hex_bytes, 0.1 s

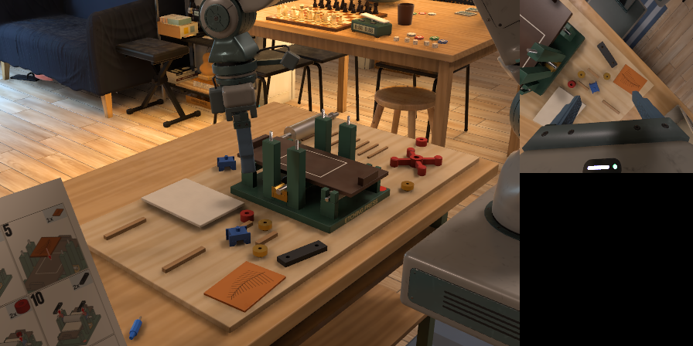R -28 424 978, 10 99 -9, 7 -10 -99, 94. Base. Camera 615, -1 42 91, 100 2 0

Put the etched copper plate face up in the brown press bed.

7A88D48748397E462C244800800800
